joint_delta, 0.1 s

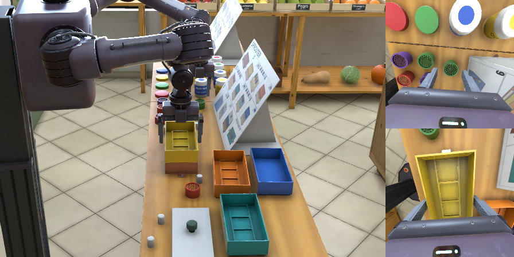R joints 98 7 -113 101 -67 4 101, 393 19 69, 0 0 -100, 99 -15 0, 110. L joints 104 51 -130 78 -63 14 -161, 531 392 62, 0 0 -100, 99 -16 0, 60. Torso joints 769. Base. Camera 137 -1403 840, 18 87 -45, 98 -20 2

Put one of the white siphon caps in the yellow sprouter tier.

R526510522517480523508500 L499500500500501499500500 T501 B500500500
